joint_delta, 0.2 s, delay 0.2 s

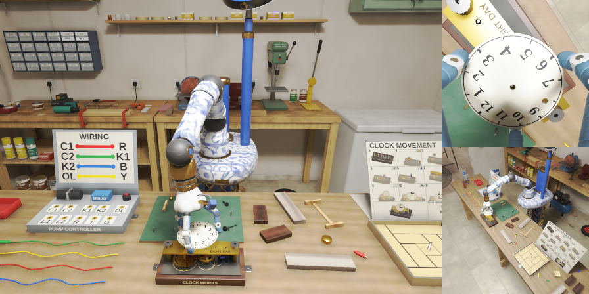R joints -2 49 -15 70 26 57 48, 670 -21 113, 15 17 -97, 37 -92 -10, 103, tips 0 -65 147, 52 30 147, -45 27 147. Torso joints 579. Base. Camera 1315 72 651, -93 -3 -38, -3 100 0

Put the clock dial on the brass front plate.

R500501501505501495498484t500508500i492491500m501499500 B500500500
